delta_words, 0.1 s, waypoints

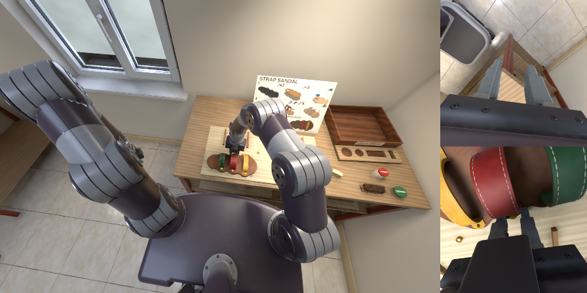R 78 793 427, 0 100 -2, -97 1 23, 24. L -354 677 295, -1 100 1, -42 -1 91, 38. Base. Camera 842, 0 86 51, 100 0 0

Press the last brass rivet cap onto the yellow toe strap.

R right 51 up 25 away 19 cw 5 L right 0 tipaway 0 B500501500
